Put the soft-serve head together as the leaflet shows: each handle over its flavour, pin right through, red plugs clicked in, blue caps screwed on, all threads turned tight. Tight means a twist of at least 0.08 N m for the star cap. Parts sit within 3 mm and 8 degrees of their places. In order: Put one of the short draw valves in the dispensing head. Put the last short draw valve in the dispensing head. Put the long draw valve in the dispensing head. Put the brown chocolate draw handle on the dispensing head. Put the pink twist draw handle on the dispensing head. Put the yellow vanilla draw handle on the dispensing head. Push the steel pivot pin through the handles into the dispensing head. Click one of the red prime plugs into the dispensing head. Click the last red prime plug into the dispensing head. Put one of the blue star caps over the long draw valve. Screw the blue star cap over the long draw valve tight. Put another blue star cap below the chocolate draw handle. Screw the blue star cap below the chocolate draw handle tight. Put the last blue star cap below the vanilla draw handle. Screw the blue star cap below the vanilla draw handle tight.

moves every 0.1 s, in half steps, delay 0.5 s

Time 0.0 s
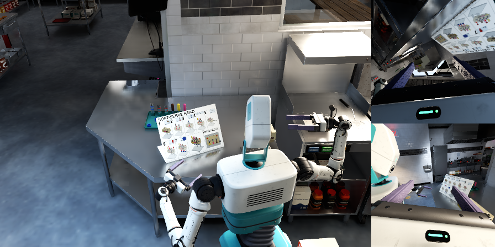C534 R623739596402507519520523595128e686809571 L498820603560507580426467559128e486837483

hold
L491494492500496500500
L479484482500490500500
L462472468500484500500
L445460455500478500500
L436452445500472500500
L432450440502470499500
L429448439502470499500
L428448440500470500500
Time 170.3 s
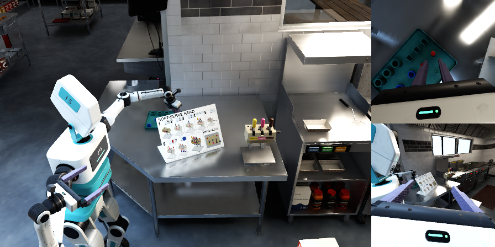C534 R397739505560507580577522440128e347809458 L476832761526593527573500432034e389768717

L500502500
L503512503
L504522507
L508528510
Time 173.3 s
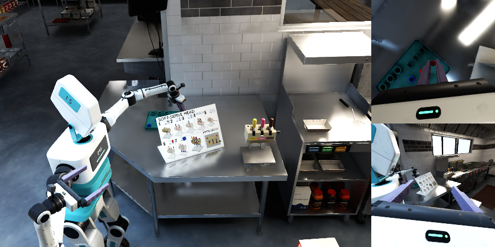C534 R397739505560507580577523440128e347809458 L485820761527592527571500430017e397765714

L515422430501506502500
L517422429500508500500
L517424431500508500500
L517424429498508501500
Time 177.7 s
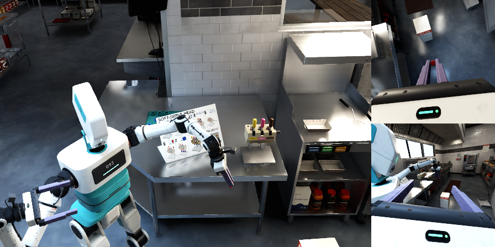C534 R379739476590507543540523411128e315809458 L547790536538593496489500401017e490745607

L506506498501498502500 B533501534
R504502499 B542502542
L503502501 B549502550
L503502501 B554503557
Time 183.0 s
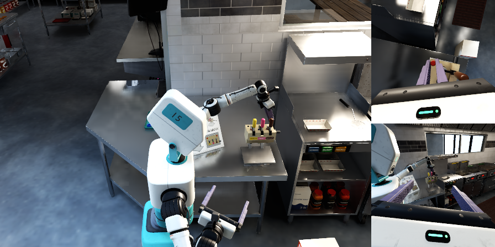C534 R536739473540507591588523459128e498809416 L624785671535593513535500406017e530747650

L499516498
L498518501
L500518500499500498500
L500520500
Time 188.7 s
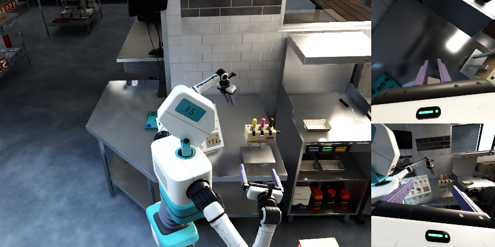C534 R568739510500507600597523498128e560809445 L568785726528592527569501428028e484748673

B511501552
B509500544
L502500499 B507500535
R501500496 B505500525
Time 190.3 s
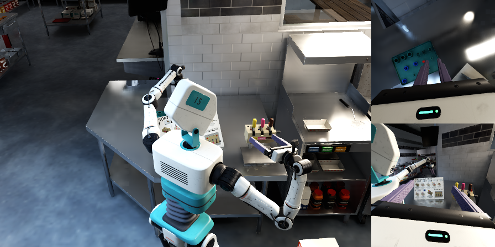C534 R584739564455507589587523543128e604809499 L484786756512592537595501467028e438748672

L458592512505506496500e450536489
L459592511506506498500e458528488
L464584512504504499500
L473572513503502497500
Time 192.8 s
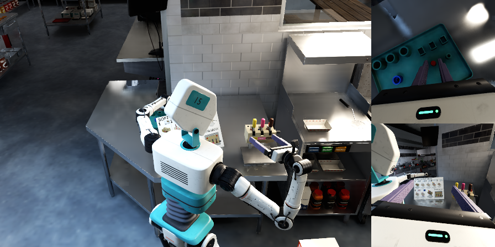C534 R584739564455507589587523543128e604809499 L468841768519588543592500461033e424773672

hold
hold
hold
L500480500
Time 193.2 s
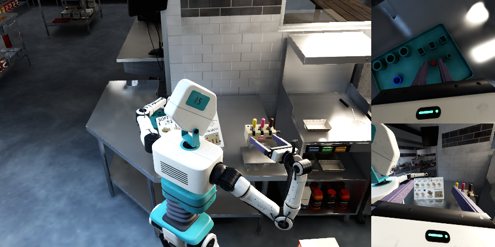C534 R584739564455507589587523543128e604809499 L468842768518588543592500460027e424773672

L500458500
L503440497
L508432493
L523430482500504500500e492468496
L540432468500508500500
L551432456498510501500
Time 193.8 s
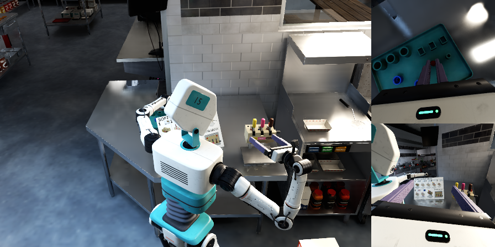C534 R584739564455507589587523543128e604809499 L468841768518588543592500461016e424772672

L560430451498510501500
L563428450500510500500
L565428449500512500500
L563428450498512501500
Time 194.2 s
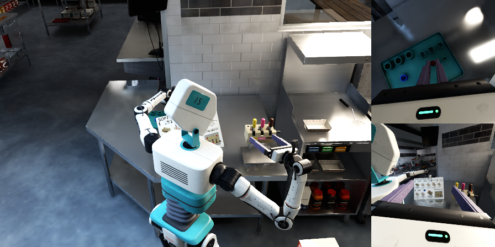C534 R584739564454507589587523543128e604809499 L470825767519588543591500460016e422767671

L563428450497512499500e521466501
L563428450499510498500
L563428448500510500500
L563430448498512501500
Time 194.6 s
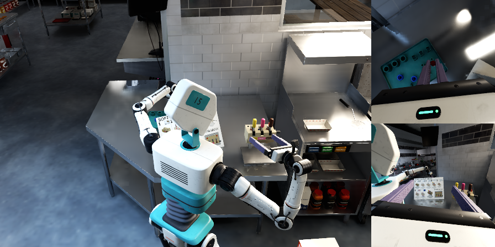C534 R584739564454507589587523543128e604809499 L483810756522588542588501453016e421761671

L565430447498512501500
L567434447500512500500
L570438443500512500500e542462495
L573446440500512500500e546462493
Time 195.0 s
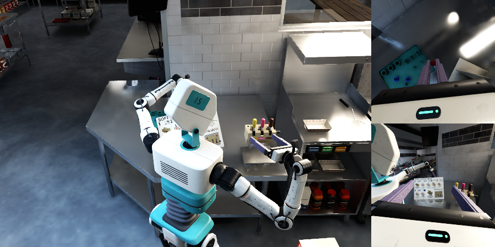C534 R584739564454507589587523543128e604808499 L498793745526588540584500445017e426754671

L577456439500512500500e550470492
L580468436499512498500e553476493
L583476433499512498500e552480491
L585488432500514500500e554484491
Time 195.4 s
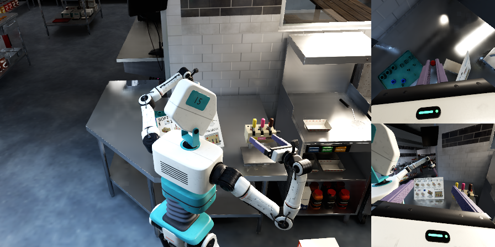C534 R584739564455507589587523543128e604809499 L512778734529588537579500438017e434748671

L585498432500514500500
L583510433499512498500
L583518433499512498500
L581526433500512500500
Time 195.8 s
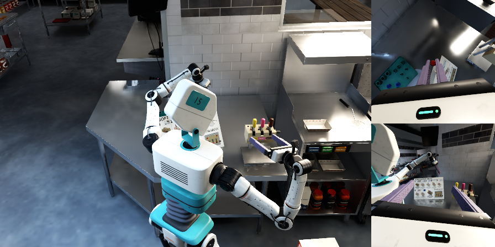C534 R584739564455507589587523543128e604809499 L529768720532588534573500431016e446740670

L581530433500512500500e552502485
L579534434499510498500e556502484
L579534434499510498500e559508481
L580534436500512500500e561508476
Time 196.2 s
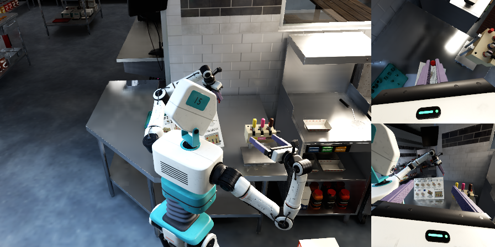C534 R584739564455507589587523543128e604809499 L548767705535588531566500425017e458738668

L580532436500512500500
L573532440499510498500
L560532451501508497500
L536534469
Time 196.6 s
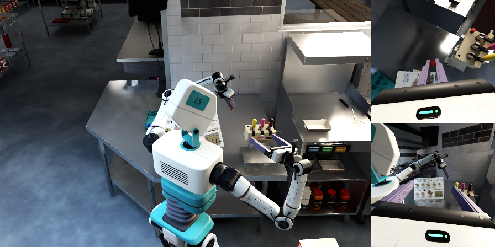C534 R584739564455507589587523543128e604809499 L567774691538588528559500419017e471739665

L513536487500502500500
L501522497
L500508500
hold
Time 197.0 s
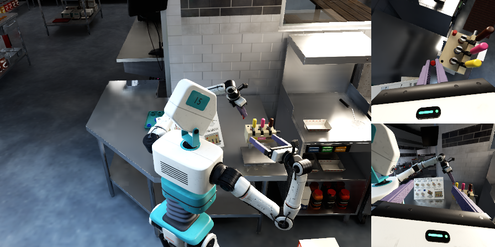C534 R584739564455507589587523543128e604808499 L584781677540589524552500415017e485741659

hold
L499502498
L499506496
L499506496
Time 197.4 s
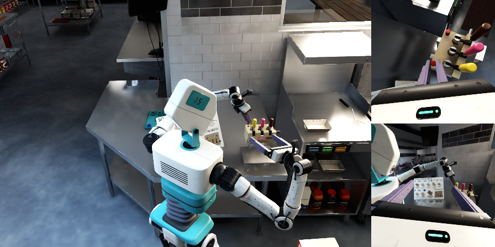C534 R584739564455507589587523543128e604809499 L589788673540588524550500413017e489745658

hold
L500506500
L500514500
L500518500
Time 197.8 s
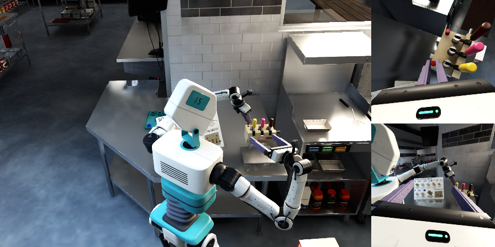C534 R584739564455507589587523543128e604809499 L589788672541588523550500413017e489745658

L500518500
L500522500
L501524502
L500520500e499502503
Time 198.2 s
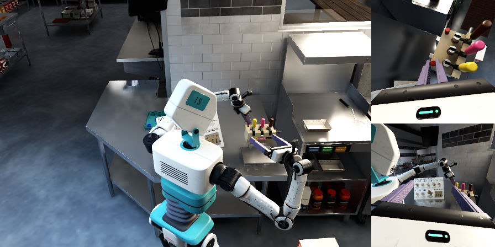C534 R584739564454507589587523543128e604809499 L589790672540588523550500413017e488745659

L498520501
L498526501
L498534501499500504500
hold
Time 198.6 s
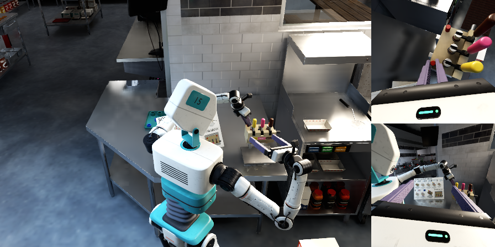C534 R584739564455507589587523543128e604809499 L589794672540588523550500413017e488747660

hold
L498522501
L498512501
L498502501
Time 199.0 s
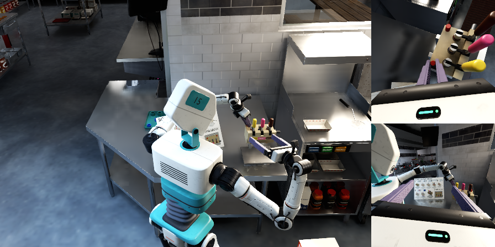C534 R583739564455507589587522543128e604809499 L589795672542587524550500413017e487748660

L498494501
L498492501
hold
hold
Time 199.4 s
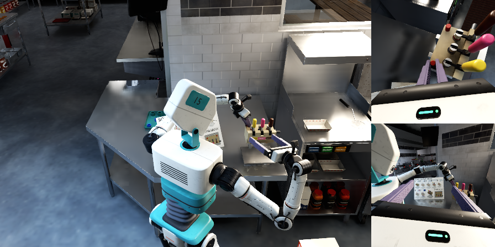C534 R583739564455507589587522543128e604809499 L590795672542587524550500413017e487748660

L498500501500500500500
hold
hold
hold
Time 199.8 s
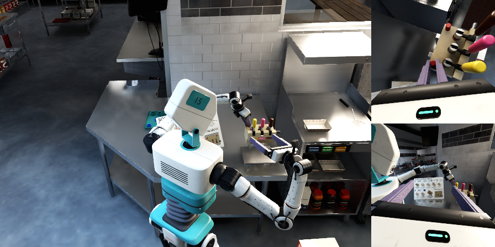C534 R584739564454507589587523543128e604809499 L589795672540589523550500413017e488748660

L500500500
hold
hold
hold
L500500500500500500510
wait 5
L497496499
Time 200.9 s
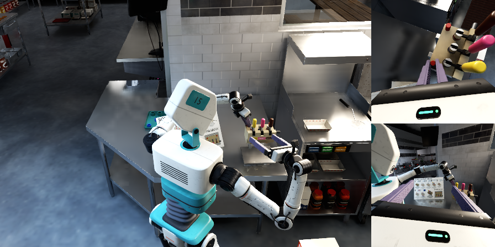C534 R584739564454507589587523543128e604809499 L589795672540589523550500413017e488748660

L495476497
L491454497
L484440497
L473440502501496502503
L454452519500492500500
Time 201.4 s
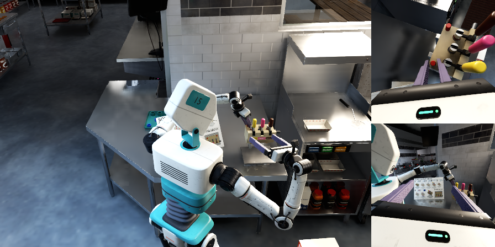C534 R584739564455507589587523543128e604809499 L590795672540589523550500413027e488748660

L433468539500488500504e443480525
L419478554500484500500e432484529
L414482558500482500500e428492530
L410484559500482500500e425494527
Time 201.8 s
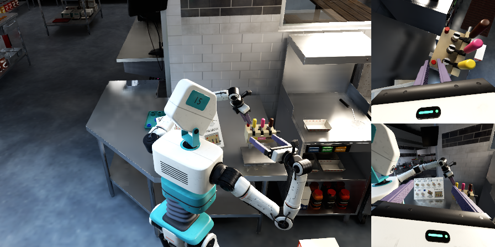C534 R584739564454507589587523543128e604809499 L587787671540589523550500413027e487744659

L411482561501482502504
L411482561499482503500
L412484558498482501500
L410484559500482500500
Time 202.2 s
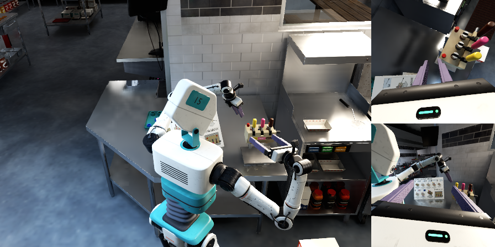C534 R584739564454507589587523543128e604809499 L574778678538588527557500418031e476739663

L410484559501482502504
L410488559501482502500e437500502
L410496559500482500500e435504500
L408504560498482501500e439512501
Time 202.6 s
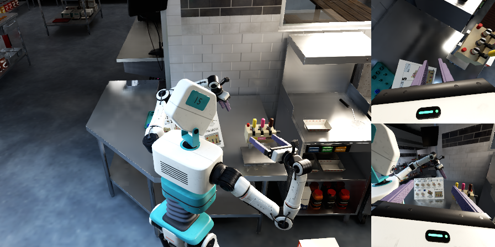C534 R584739564454507589587523543128e604809499 L553774691534588532568500427035e459739668

L410510559499480503503e445516499
L412516558501480502500e447518498
L412524558501480502500e446522497
L412534558500480500500e446526495
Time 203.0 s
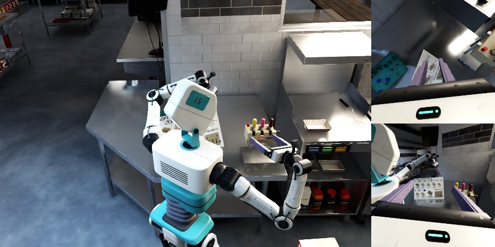C534 R584739564454507589587523543128e604809499 L533771704530588537578500437039e444740670

L415540555500482500500
L419546554501482502500
L422552551501480502500
L423558548500480500500
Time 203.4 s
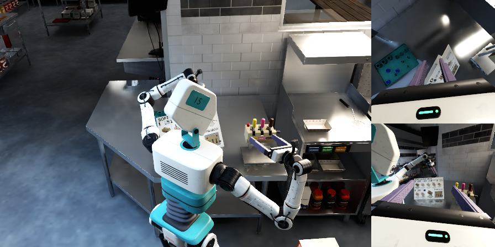C534 R584739564454507589587523543128e604809499 L515772716525588540585500447042e431744669

L425562548502482499500
L425562548502482499500
L427562547500482500500e471520488
L427564547500482500500e473516488
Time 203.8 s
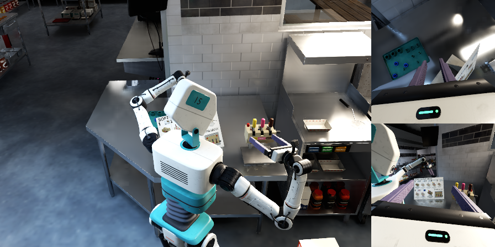C534 R584739564454507589587523543128e604809499 L493781729518589543592500462042e420750668

L429564546500482500500
L427564547501482502500
L427564547503482501500
L426564545502482499500
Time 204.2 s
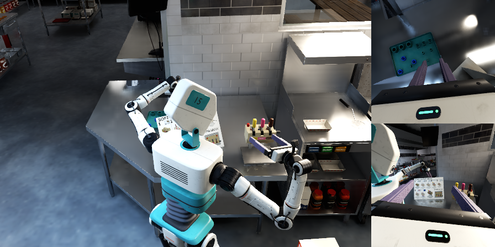C534 R584739564454507589587523543128e604809499 L478793738512588545597500474042e411757666

L426562545500482500500
L427562547500484500500
L431562546502484499500
L440558541502484499500
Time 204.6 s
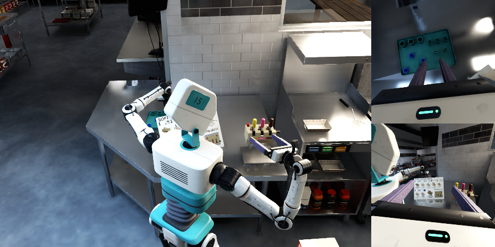C534 R584739564455507589587522543128e604809499 L460809750505589546599500489042e407761664

L452550535500488500500
L471542528501494502500e521506514
L490534520
L499516509
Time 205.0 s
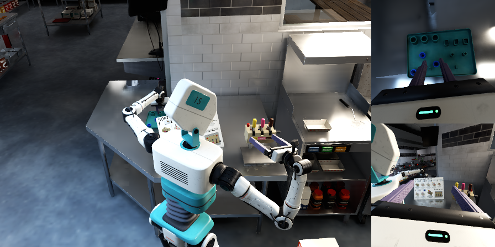C534 R584739564455507589587523543128e604809499 L443824760499589546600500503042e406765664

L501504502
hold
hold
L501516508
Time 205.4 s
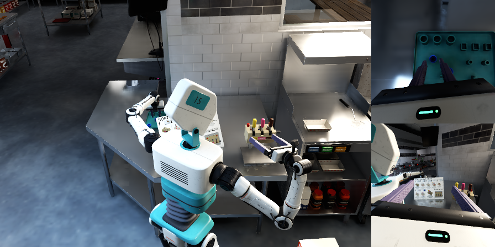C534 R584739564455507589587523543128e604808500 L432836768495589546599500511042e411768666

L499530515
L499534517
L499530515
L501518508
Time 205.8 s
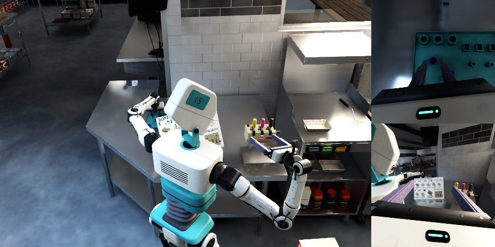C534 R584739564454507589587523543128e604809500 L432838769494588546599500512042e412769667

L501506502
hold
L498500501502500499460
L498500501500500500460
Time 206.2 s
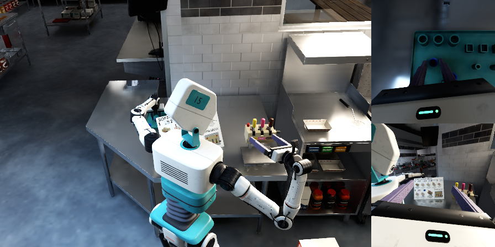C534 R584739564455507589587523543128e604809500 L432843772494588546599500512042e416771669

L500500500500500500460
hold
L500498500500500500464
hold
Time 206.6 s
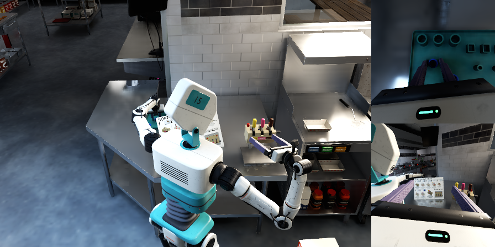C534 R584739564455507589587523543128e604808500 L432845773494588547599500511042e418772670

hold
hold
hold
hold
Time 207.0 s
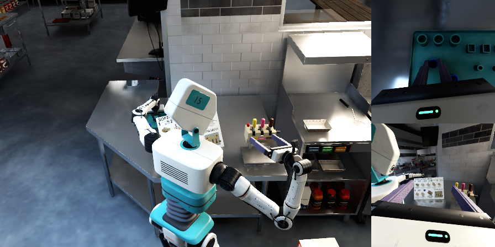C534 R584739564455507589587523543128e604809500 L431845773494588547599500511030e417772669

R502512508495502510494 L500480500
R506526517487502523480 L500458500
R509540527479502538500 L501440497
R512554538473504551473 L504432494
R514564544469506559500 L515434480500504500500
R513566546467506559485 L528438463500508500500
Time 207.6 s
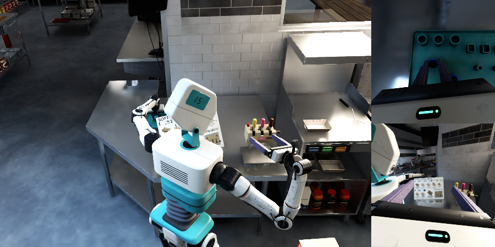C534 R584739565455507589587524543128e604809500 L432845773494588547599500511029e418772669

R513566546466506562500 L539440447500510500500e459474478
R515568546466508562484 L550440433497512499500
R515566546466508562500 L556440427497514499500
R515566546465508560485 L556440427498514501500
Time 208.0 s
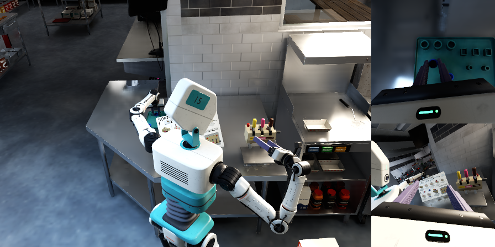C534 R585748570454508588578552535093e599814498 L432833772495588547599500511029e415768669

R515568546465508560500 L556442427498514501500
R515568546466508562500 L558442426497516499500
R512566544466508562500 L558442426497516499500
R515566546465510560500 L556440427498514501500
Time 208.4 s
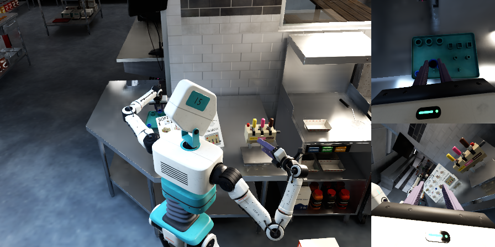C534 R589764582454511588539592510062e592819492 L442817759499588548600500503029e406763663

R515566546465510560500 L558440426498514501500
R515568546465510560500e508486499 L558440426497516499500
R515566546465510560500 L558442426497516499500
R515566546465510560500 L558440426498516501500
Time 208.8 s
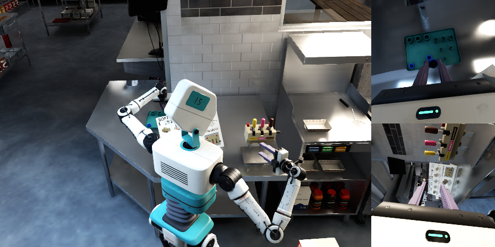C534 R591779593452512587492598482047e589819487 L455804743504588548600500491029e401762660

R515568546464510558500 L560440426498516501500
R515566546464510558500 L560440426498514501500e531462511
R514560544466510557500 L560442426498514501500
R513556540469510552500e514506531 L562446425498516501500
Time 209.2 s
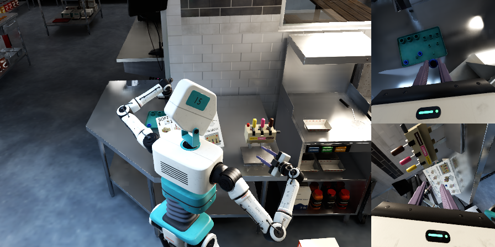C534 R594793602452514586453579461047e590816486 L466792729509588547598500482029e401759660

R510542530477508539500 L566454424497516499500
R507526521485506524500 L569462423497516499500
R503512510491502511500 L576472423500518500500
R501504502 L579482426500518500500e555464507
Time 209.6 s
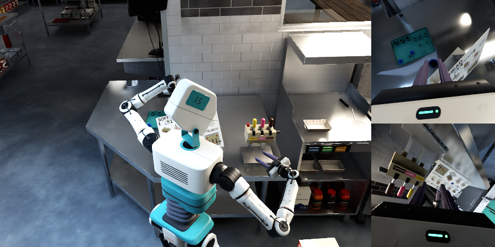C534 R597809613451516585420531448047e595813490 L480777711514588546595501470029e406753662

L584494428499518498500e557468507
L584506430497518499500e561474507
L585518432498516501500e565478506
L586526436500516500500e567484505
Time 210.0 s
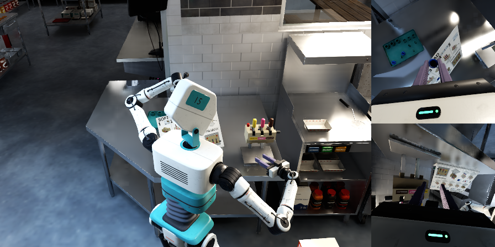C534 R599818619450517585414500450047e597815495 L496767694520588543591500458029e415745664

L588534440499516498500e567492505
L585542445499516498500e568496503
L584546447499516498500e570500500
L584546447499516498500e573504497
